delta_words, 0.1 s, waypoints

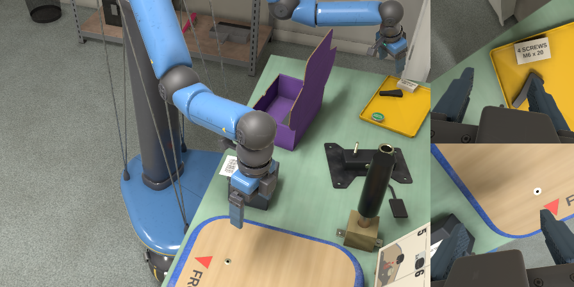R 77 857 722, 0 100 0, -63 0 -78, 94. L 584 949 1422, 29 93 23, 46 8 -88, 71. Base. Camera 1049, 0 68 73, 100 0 0

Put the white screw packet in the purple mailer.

R right 0 L right 22 down 6 near 8 tipnear 2 ccw 8 tipright 1 B500499500
